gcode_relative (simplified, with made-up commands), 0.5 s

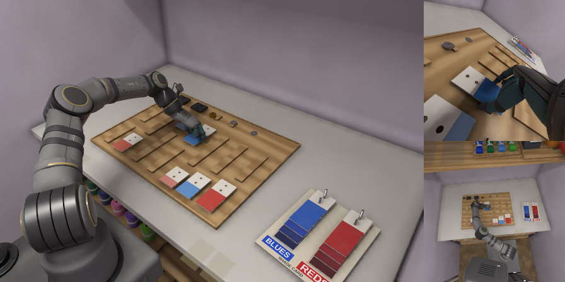R 558 156 22, 22 -2 -97, -3 -100 1, 32, tips 13 8 104, 13 69 106, 6 37 56. Base. Camera -24 -442 651, 58 53 -62, 65 -76 -4

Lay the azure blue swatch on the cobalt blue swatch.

G91 G1 X-1.9 Y-17.5 Z41.0 A-0.1 B0.0 C-0.5 S17.1
M100 (middle) 0.0 0.0 -1.4
